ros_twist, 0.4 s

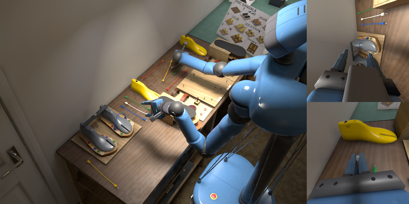R 741 -407 866, 27 -81 -53, -95 -30 -3, 11. L 535 308 1051, 82 0 -58, -56 26 -79, 60. Base. Camera -118 1135 2285, 39 -54 -75, -80 -60 0

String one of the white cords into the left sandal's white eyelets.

right_twist: {linear: {x: 0.035, y: 0.201, z: 0.186}, angular: {x: 0.91, y: -0.17, z: -0.20}}
right_gripper: {position: 0.000}
left_twist: {linear: {x: 0.000, y: 0.000, z: 0.000}, angular: {x: 0.00, y: 0.00, z: 0.00}}
left_gripper: {position: 0.060}
cmd_vel: {linear: {x: 0.000, y: 0.000}, angular: {z: 0.000}}
